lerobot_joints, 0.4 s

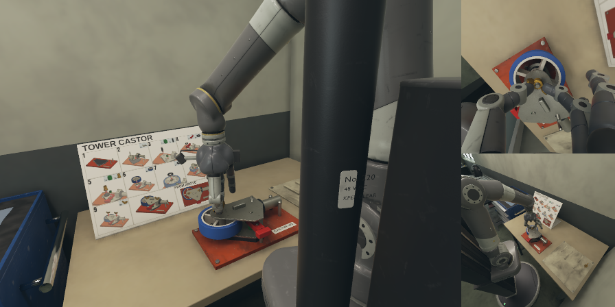R joints -18 1 24 126 -17 62 35, 347 255 103, 0 0 -100, 99 -16 0, 14, tips 0 -19 174, 30 95 177, 0 18 176, -30 94 176. Torso joints 678. Base. Camera -244 256 435, 95 -7 -31, -9 -99 -6
{"j1.pos": -18.2, "j2.pos": 0.9, "j3.pos": 23.8, "j4.pos": 126.1, "j5.pos": -17.5, "j6.pos": 62.0, "j7.pos": 34.9, "grip.pos": 9, "thumb_x.pos": 0.0, "thumb_y.pos": -19.4, "thumb_z.pos": 174.5, "index_x.pos": 30.3, "index_y.pos": 94.9, "index_z.pos": 176.6, "middle_x.pos": 0.0, "middle_y.pos": 18.0, "middle_z.pos": 176.0, "ring_x.pos": -30.3, "ring_y.pos": 94.3, "ring_z.pos": 176.2, "t1.pos": 678.2, "forward.pos": 0.0, "left.pos": 0.0, "turn_left.pos": 0.0}

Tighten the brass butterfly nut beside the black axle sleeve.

{"j1.pos": -16.8, "j2.pos": -1.7, "j3.pos": 22.5, "j4.pos": 124.1, "j5.pos": -17.9, "j6.pos": 67.3, "j7.pos": 19.4, "grip.pos": 15, "thumb_x.pos": 0.0, "thumb_y.pos": -25.3, "thumb_z.pos": 174.4, "index_x.pos": 30.3, "index_y.pos": 96.8, "index_z.pos": 175.6, "middle_x.pos": 0.0, "middle_y.pos": 23.4, "middle_z.pos": 176.0, "ring_x.pos": -30.3, "ring_y.pos": 96.3, "ring_z.pos": 175.2, "t1.pos": 678.1, "forward.pos": 0.1, "left.pos": 0.0, "turn_left.pos": 0.0}
